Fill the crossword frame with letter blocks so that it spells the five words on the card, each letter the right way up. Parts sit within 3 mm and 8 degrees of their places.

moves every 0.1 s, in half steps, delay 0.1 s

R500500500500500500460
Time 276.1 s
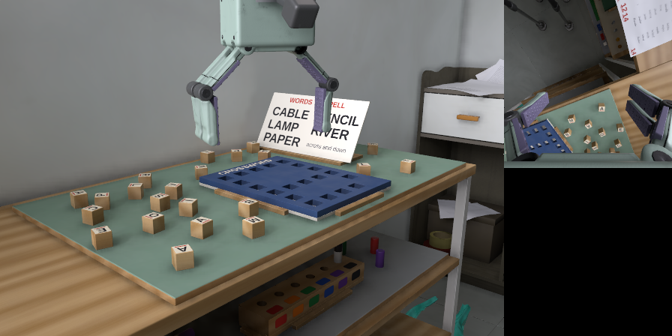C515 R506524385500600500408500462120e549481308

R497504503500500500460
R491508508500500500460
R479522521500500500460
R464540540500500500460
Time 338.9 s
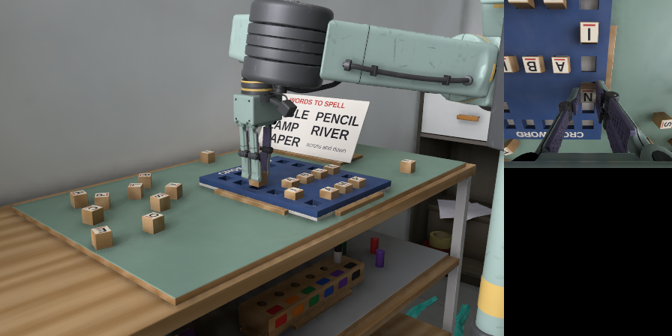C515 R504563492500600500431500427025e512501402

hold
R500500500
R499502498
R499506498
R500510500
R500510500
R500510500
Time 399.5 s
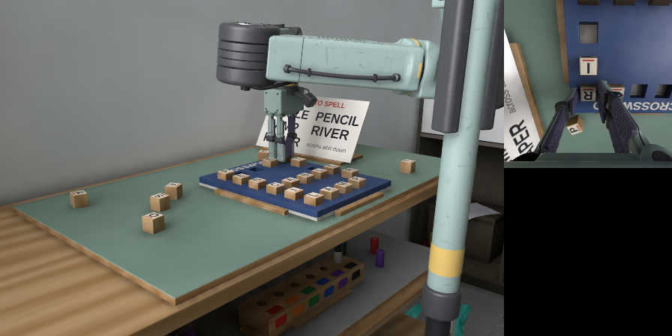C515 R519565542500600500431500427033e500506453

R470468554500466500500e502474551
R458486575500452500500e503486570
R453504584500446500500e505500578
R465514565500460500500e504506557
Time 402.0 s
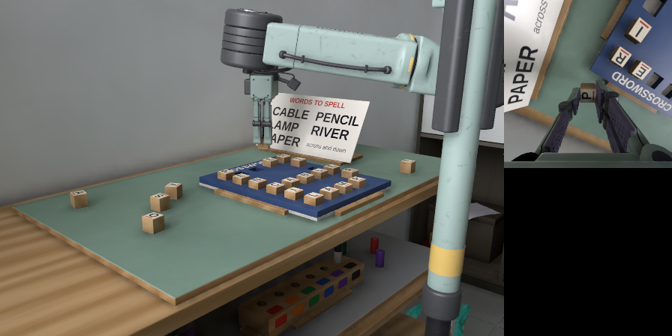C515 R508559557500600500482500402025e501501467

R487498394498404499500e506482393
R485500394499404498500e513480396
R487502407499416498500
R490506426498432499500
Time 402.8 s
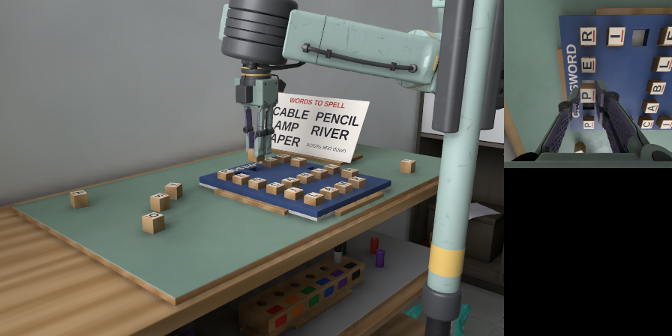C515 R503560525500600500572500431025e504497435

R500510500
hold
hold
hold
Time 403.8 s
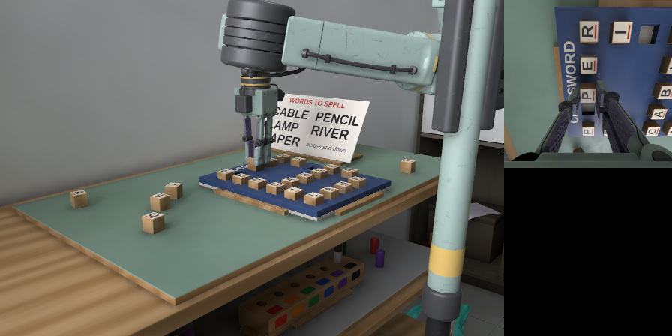C515 R503565525500600500572500431025e504500435

R500514500
R500512500
R500508500
R500504500
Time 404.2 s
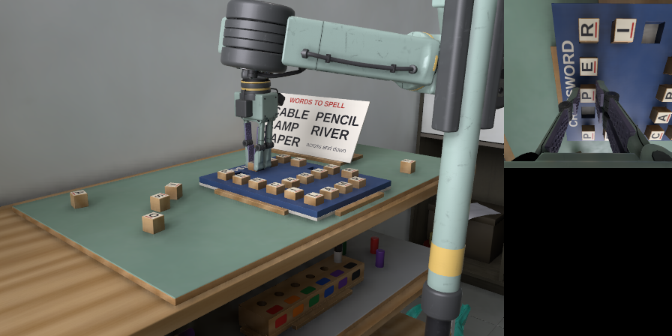C515 R503567525500600500572500431025e503500435

R500502500500500500510
R500500500500500500508
hold
hold
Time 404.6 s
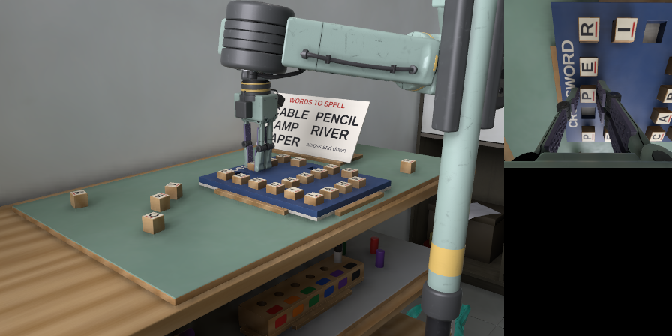C515 R503567525500600500572500431033e503500435

hold
hold
R500486500
R495470496500504500507
R473462484500516500500
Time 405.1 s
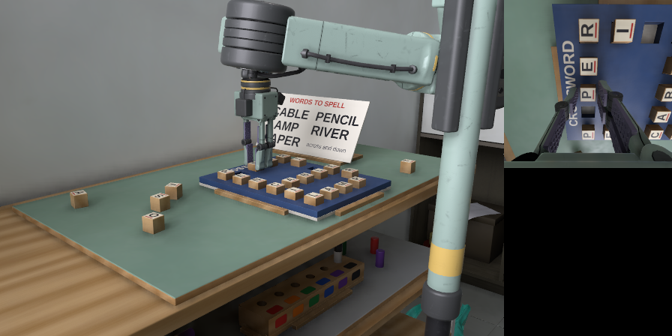C515 R503565525500600500572500431033e503500435

R448466471500532500500
R417478455500550500500e511504462
R394492443500564500500e511512462
R381500435500572500500e509516467
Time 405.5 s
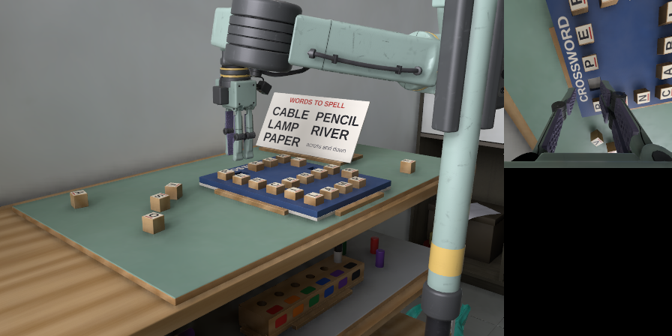C515 R489559518500600500550500413040e505499430

R379502434500574500500e507516475
R378502434499574502500e501518488
R379500434499576502500e499514498
R381502437499574502500e496510507
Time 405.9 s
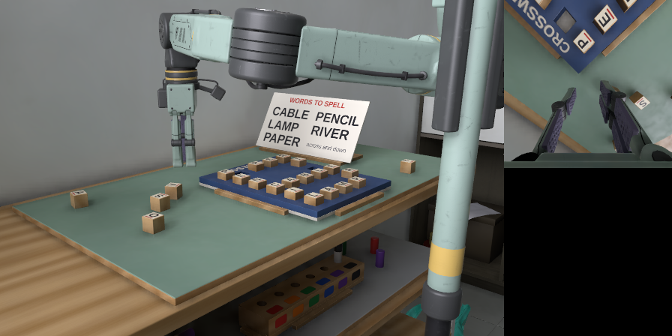C515 R464559504501600500498500400040e506503425

R379502434499574502500e493508517
R379502436499574502500e490508528
R381504437499572502500e483510545
R388510441499568502500e485508554
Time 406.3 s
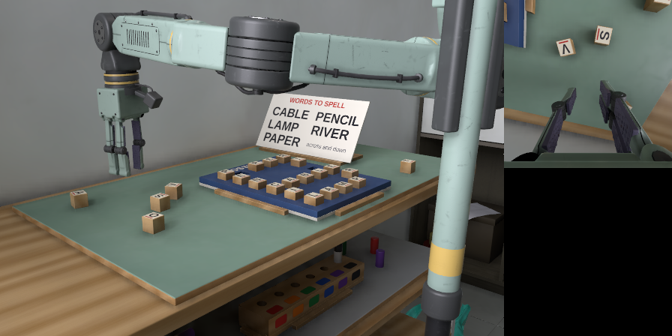C515 R438560490501600500447501415040e505505428

R400516449499562504500e482508563
R433514466499542504500
R463508483499522504500
R483504493499510504500
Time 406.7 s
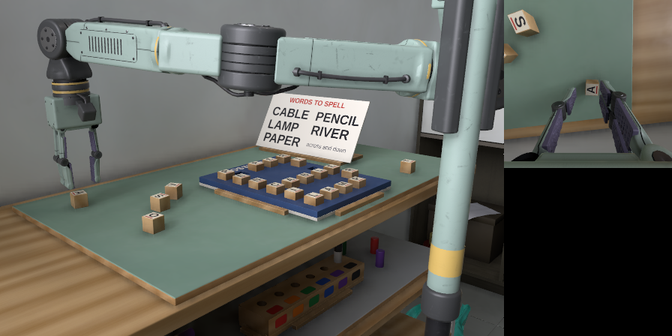C515 R420562480501600500419501441040e501507441

hold
hold
hold
R501512502
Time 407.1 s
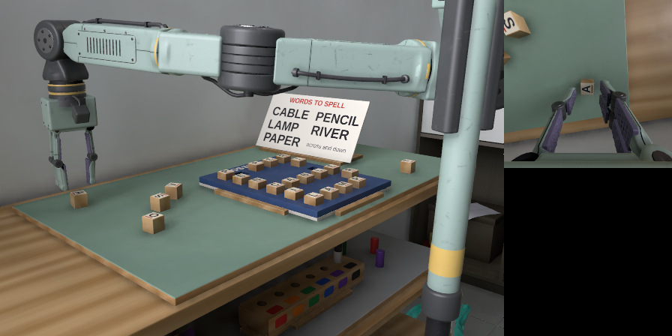C515 R419563480500600500418500443040e501507442

R501526502
R502530501
R502524501500502500476
R500516500
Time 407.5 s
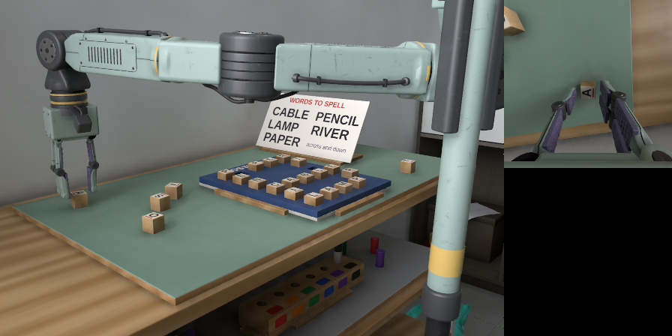C515 R419567480500600500418500443040e501510441

R500510500500500500500
hold
hold
hold
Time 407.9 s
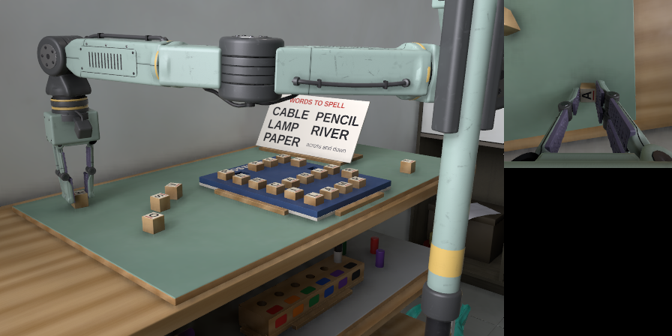C515 R419569480500600500417500444026e501511441

R499480502
R503458503500496500500
R522440510500486500500
R544442521500470500500e510464463
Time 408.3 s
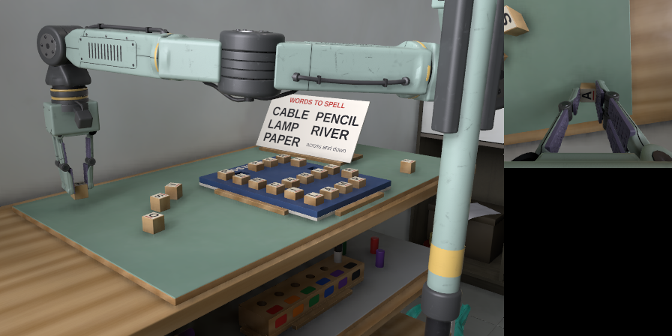C515 R420563480500600500419500442025e501509441

R573462535500450500500e515472446
R599484547501434498500e520486439
R613498555501424498500e520494443
R617500556501420496500e516494459
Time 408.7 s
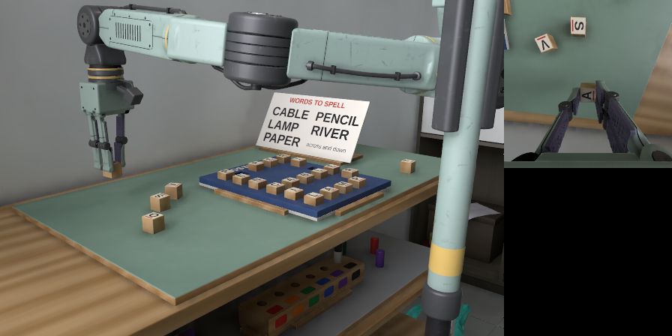C515 R437557489499600499447499415025e504504430

R616500558501420496500e512494472
R616500558501422498500e509488482
R618500559501420498500e508484488
R615500556502422499500e502486499
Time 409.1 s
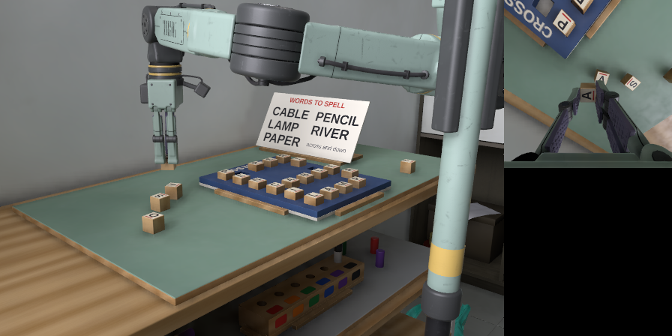C515 R462556501499600499503499400025e507501423

R616500558502420499500e500484506
R615502558501422498500e497480518
R596502548501434496500e494486521
R578506541501446496500e494488521
